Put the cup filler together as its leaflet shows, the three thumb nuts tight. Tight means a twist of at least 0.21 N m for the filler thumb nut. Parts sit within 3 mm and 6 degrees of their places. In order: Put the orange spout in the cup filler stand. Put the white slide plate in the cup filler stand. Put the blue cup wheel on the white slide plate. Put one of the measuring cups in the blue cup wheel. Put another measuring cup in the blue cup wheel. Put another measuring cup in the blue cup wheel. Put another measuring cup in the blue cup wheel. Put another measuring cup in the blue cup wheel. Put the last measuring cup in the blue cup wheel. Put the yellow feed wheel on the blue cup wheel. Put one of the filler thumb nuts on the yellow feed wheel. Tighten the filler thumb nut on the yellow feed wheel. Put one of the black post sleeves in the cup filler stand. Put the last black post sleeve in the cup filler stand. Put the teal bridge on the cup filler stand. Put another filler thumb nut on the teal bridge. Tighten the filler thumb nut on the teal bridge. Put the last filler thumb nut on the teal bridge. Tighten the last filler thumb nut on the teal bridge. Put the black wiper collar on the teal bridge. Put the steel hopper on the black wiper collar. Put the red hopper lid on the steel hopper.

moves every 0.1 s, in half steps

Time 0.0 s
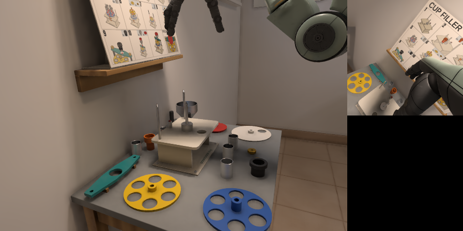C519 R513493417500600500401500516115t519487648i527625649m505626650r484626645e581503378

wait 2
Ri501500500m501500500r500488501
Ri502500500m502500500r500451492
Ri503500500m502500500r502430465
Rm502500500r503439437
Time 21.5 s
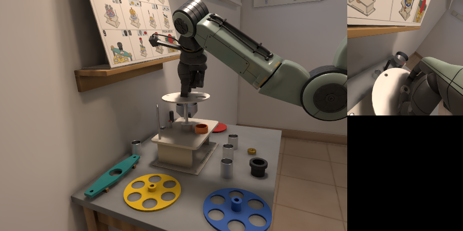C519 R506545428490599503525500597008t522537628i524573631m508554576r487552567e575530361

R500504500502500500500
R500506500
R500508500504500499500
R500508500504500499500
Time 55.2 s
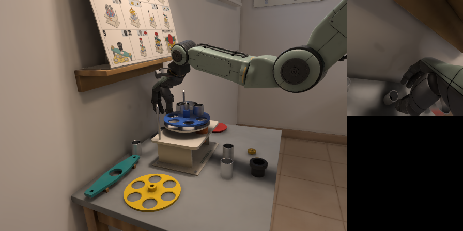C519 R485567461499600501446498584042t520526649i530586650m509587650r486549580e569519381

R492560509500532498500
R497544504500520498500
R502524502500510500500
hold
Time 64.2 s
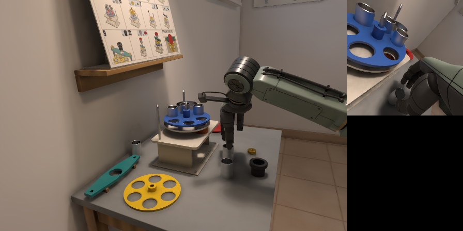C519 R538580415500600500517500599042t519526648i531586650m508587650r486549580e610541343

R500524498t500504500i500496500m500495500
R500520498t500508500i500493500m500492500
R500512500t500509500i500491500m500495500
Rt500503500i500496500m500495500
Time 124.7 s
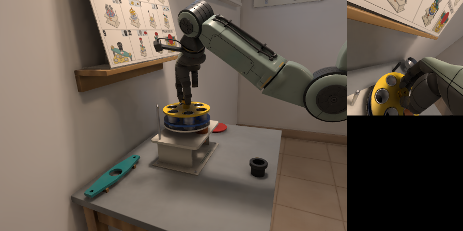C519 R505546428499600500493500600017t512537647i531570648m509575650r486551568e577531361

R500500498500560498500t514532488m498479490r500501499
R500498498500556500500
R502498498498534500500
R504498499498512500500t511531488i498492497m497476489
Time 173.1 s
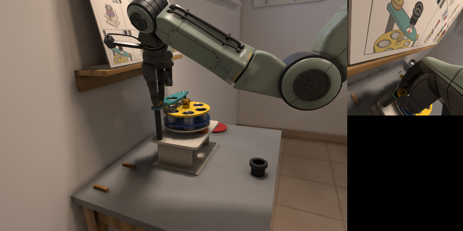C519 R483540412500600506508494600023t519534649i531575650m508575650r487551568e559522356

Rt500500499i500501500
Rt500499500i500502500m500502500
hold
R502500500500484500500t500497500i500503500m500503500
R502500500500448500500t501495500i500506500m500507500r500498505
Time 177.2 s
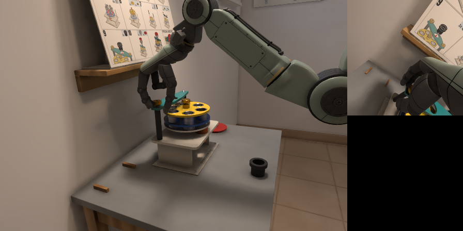C519 R485541404499600500412499548039t519529649i531582650m511590651r487548580e578531359

R520502553m498493498
R532502557m497489497
R542500547i500501500m497484496
R536500535i498493499m498487496
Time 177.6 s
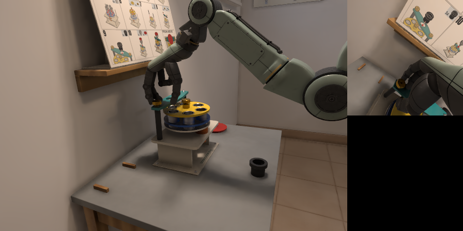C519 R490541414499600500413499549041t519528649i532596651m508581649r487548580e579531363

R495502524i497485499m500499500
R456502504i498485498m501504501
R444500463i499490498m501505502
R456500431
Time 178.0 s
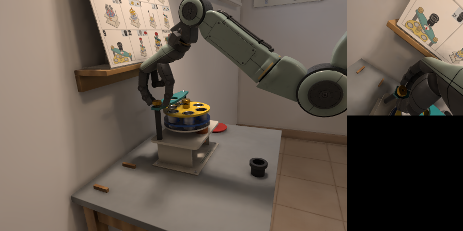C519 R484542413500600500413500549034t519528649i530580649m508583649r487548580e576529364

R497498432i500499500
R530498461i501504501
R528500503i501505501
R516502536
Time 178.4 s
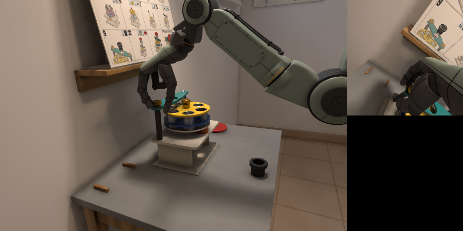C519 R485541403499600501412499548038t519528649i531581649m510589651r487548580e578531359

R518502554m498493498
R532502557m497489497
R542500547i500501500m497485496
R536500535i497493499m499488497
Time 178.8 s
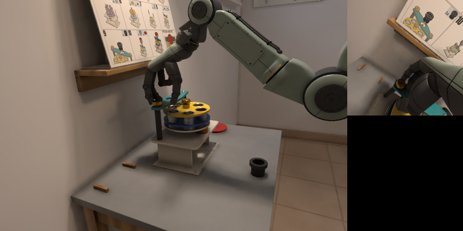C519 R490541414499600500413499549041t519528649i533596651m508581649r487548580e579531363

R497502524i497485499m500499500
R458502504i498485498m501503501
R442500462i499490498m501505501
R456500431m500503501
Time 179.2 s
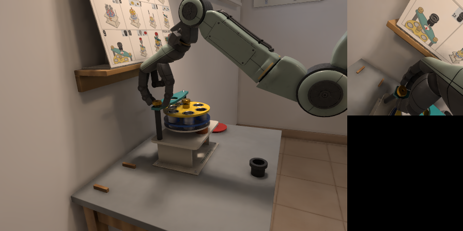C519 R483542411500600500413500549034t519528649i530579649m508583649r487548580e575529364

R497498432i500499500
R528498461i501504501
R528500503i501505501
R517502538i501504501m500495499
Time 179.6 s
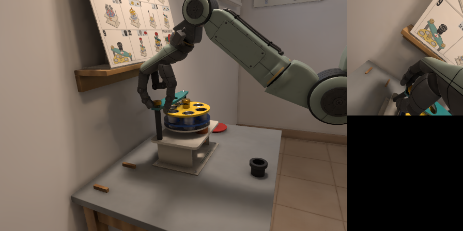C519 R485541404499600500412499548039t519529649i531582649m510590651r487548580e578531359

R520502555m498492498
R532502557m497488497
R540500544m497485496
R534500533m499488497
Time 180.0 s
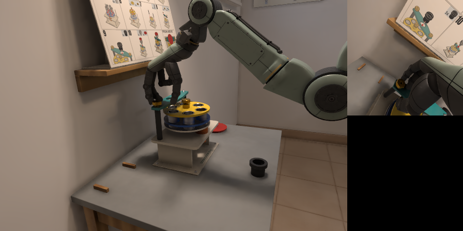C519 R490541414499600500413499549041t519528649i533596651m507581649r487548580e579531363

R495502524i497485498m500499500
R458502504i498484497m501504501
R444500463i498490498
R456500431500500500500
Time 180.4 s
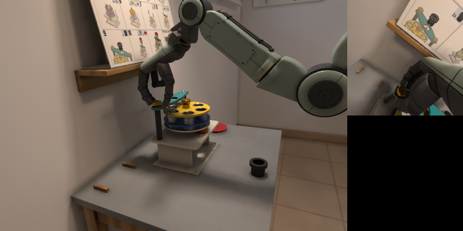C519 R484542413500600500413500549034t519528649i530580649m508583649r487548580e575529364

R497498432i500499500m500501501
R528498461i501504501
R527500505i501505501
R517502538
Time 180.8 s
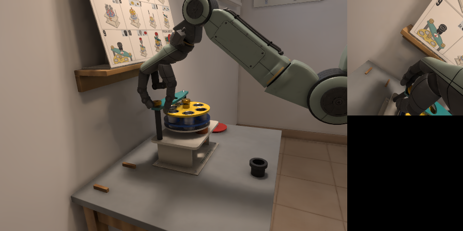C519 R485541403499600500412499548038t519528649i530581649m510589651r487548580e578531359

R520502553m498493498
R532502555m497488497
R540500544m497485496
R534500535m499487496
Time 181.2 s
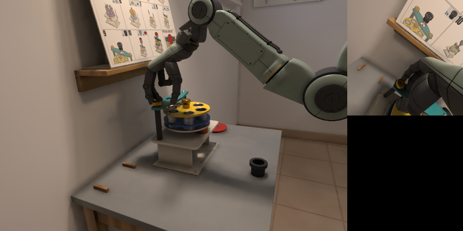C519 R490541414499600500413499549041t519528649i532596651m507581649r487548580e579531363

R497502524i498485499m500499500
R464502516i499485498m501503501
R470500508i499490499m501505502
R489500504i500497499
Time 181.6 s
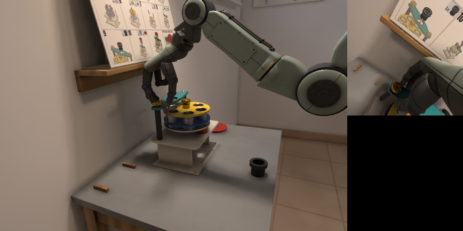C519 R486542417500600500413500549033t519528649i530579649m508583650r487548580e576529366

Ri500503500
Ri501505501
R494498489
R472500454
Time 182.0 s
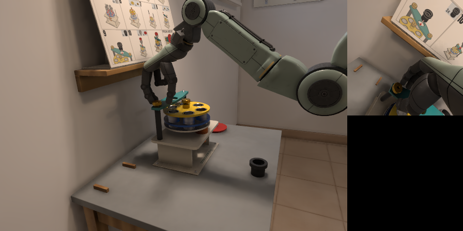C519 R485542415500600500413500549036t519529649i531583650m508583650r487548580e576529365

R467500428
R498500435
R528500461
R528500503
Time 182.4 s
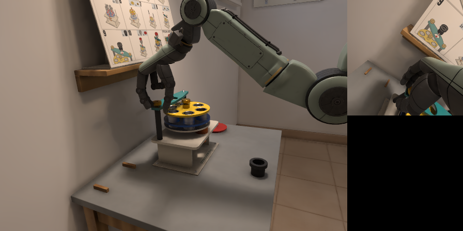C519 R485542403500600500413499549039t519529649i531583650m509589651r487548580e577531359

R518500536
R520502553m498493498
R532502555m497488497
R540500544m497485496
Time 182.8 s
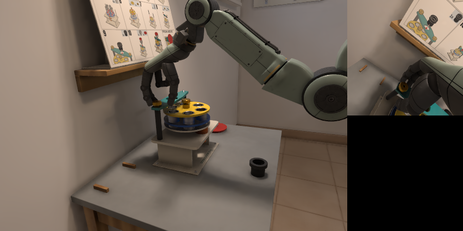C519 R488541412499600500412499548042t519528649i534594651m508585650r487548580e578531363

R534500533i497492499m498489497
R498502522i497485498m500499500
R458502504i498485497m501503501
R444500463i499490497m501505501
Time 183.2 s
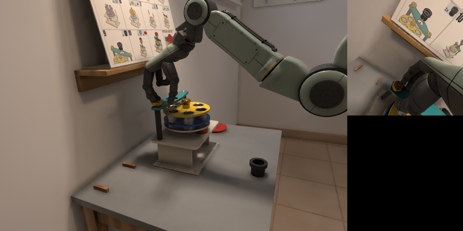C519 R485542415500600500413500549034t519528649i530581649m508581649r487548580e577529365

R456500431i499495499
R499500433i500499500
R530498461i501504501
R528498503i501505501
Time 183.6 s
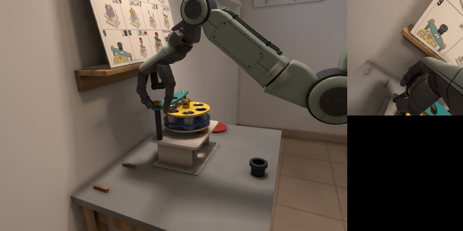C519 R485541403500600500413499549038t519528649i530580649m509590651r487548580e577531359

R516500536i501505501m499494499
R518502552m498492499
R532502555m497488498
R542500545m498485497
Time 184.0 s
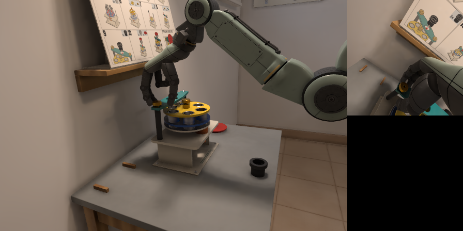C519 R488542412499600500412499548042t519528649i533594651m508585650r487548580e578531363

R536500535i498493499m499488497
R497502526i496485498m500499499
R463502511t500502500i498498499m500499501
R456502487t500504500i500506500m500499501
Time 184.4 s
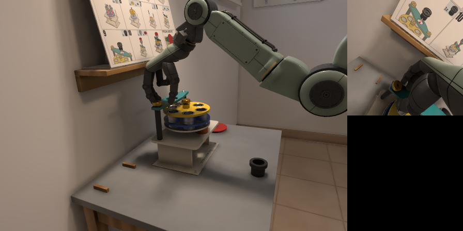C519 R487542416500600500413500549035t519529649i530585650m508580649r487548580e577529365

R469502472i501509500
R486500479t500504500i500504500
R497498493t500501500i500498500
Rt501509498i499493500m500495499r500500498
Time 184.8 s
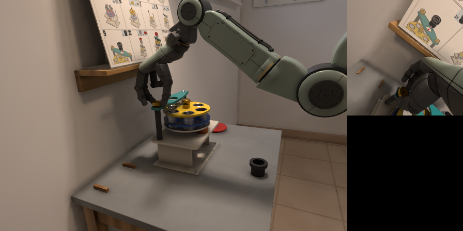C519 R483542412500600500413500549034t520533649i531594650m508578650r487548580e575529364

Rt500501500i500498500m500499500r500500501
Rt500499500i500497500m501496500
R500500500t499497501i500496500m500501501r500500501
Ri500492500
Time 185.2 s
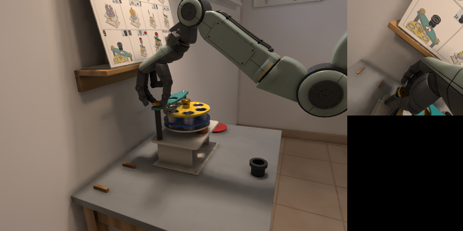C519 R483542412500600500413500549030t519532649i530587650m508576650r487548580e575529364

Rt500499500i500490500
Ri500489500m500501500
Ri500489500
Rt500502500i500494500m500498500
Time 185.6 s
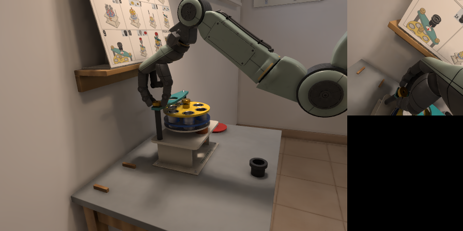C519 R483542412500600500413500549025t519532649i531575650m508577650r487548580e575529364

Rt501516496i499496498m500491497r500500498
Rt503528491i498490495m500486494r500500496
Rt503528490i498489495m500487494
Rt502523493i499490497m499489496r500500496
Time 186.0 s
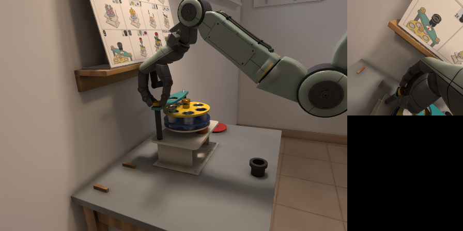C519 R483542412500600500413500549019t520537648i530575649m508573649r487548576e575529364

R498498500500504500500m499489496r500500497
R496498499500518500500r500500497
R494498499500536500500t502523492m500489495r500501497
R496498499500554500500t504527490i498489496m500487494r500501497
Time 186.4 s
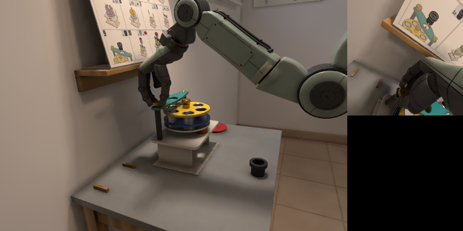C519 R483542412500600500424500565018t517536648i531573649m508573649r487549572e574529362

R496498499500566500500t505531489i498488496m499486494r500501497
R496498499502572500500t507533488i498487496m499484493r500501497
R498498500502572500500i498488496r500501497
R498498500500572500500t510533488r500501498
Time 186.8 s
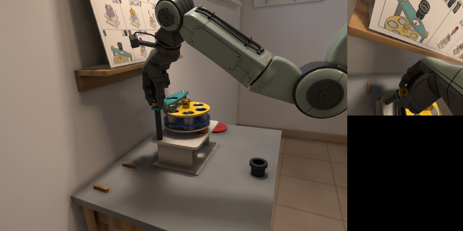C519 R483542412500600500461500592017t515537648i531572649m508574650r487550569e569527358

R498498502500572498500m499483492r500501498
R498498502500572498500
R498498500500564498500t514532487i497490496m499482491
R498498500502538500500
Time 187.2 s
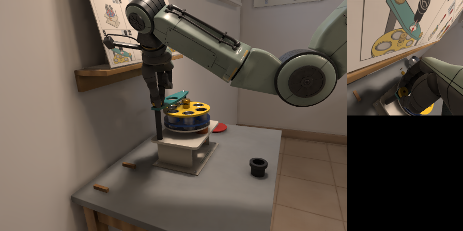C519 R483542412500600500514500599016t513538647i531572649m508574650r487551567e558520357

Rt516531488r500501500
R498498502500502500500
R496498501i497487495m499483492
hold
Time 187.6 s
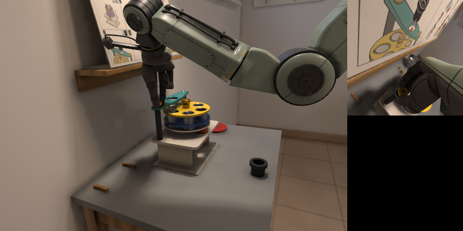C519 R483542412500600500516500599017t517538648i531574649m508573649r487552567e557520357

Rt508523493i498490497m499488495
Rt503507498i499497499m500497498
Rt500499500i500501500m501500500
Rm501501500
Rt501500500i500501500
Rt501500500i500501500m500500499
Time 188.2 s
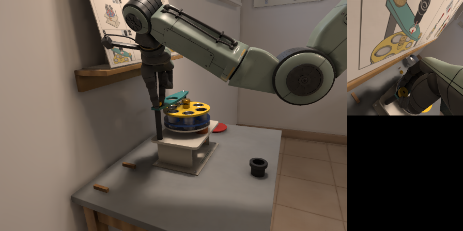C519 R483542412500600500517500599022t516535648i531575649m509575650r487552567e557519357

R498500500500492500500t501499499i500503500m500501499
R498500500500460500500t502499499i500502500
R500500500500430500500i499500500m500501500
R502500500500418500500t501500500i500499500
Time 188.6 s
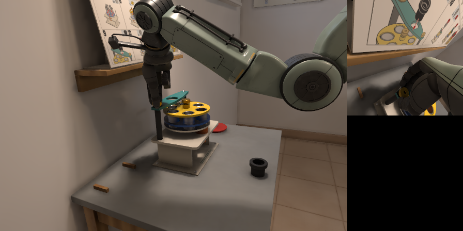C519 R482542412500600500488500599025t517533647i531577649m509577649r487552567e563524357

R502500500500418500500t502503500i499500500m499499499r500496512
R500500500500418502500t503510499i499497500m499495499r500497509
R500500500498418502500t503516497i499494499m499493498r500499504
R502500502498420500500r500500497
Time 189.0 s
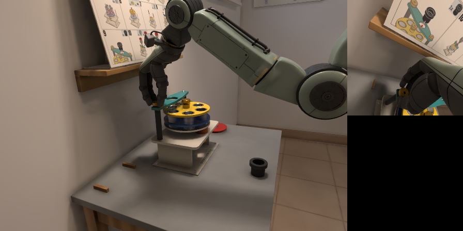C519 R483542412501600500432500573020t521536648i530574649m507575649r487549575e573529360

R502500502500434502500t499512497i500497499m500494498r500500497
R501500504500466502500t496507498i500499500m501496499r500501497
R503500505t493504499i500501500m501498500r500501497
Rt492502499i500501500m501499500r500501497
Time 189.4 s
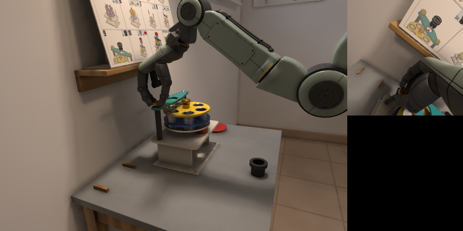C519 R483542412500600501413500549019t525536648i531574649m508574649r487550572e575529364

R502502502498500500500t493501500i500501500m500499500r500501498
Rt498501500i500501500m500500499r500500501
Rt500505499i500498500m500498499r500499503
R500500500500500500500t501514497i499494499m500494498
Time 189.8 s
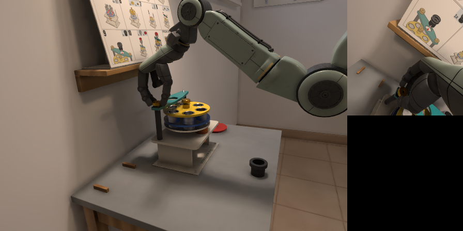C519 R483542412500600500413500549022t519535648i531576649m508575649r487550571e575529364

Rt502522493i498490497m499490496r500501500
Rt502523492i498490496m499490496r500501497
R498500500500506500500t502525492i498488496m499488496
R496500497500520500500t503526491i498487496m500487495r500501497
